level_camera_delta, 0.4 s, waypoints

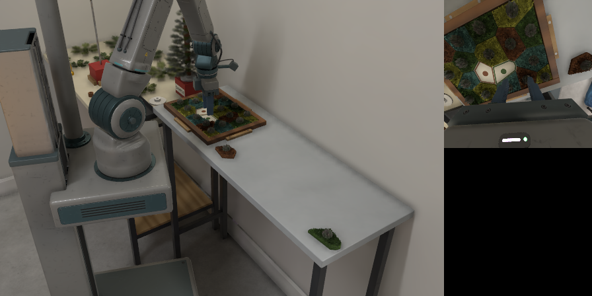R -51 771 1399, 0 100 0, 28 0 -96, 40. Camera 1621, 0 55 83, 100 1 0

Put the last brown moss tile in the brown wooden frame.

R558506342499530500500
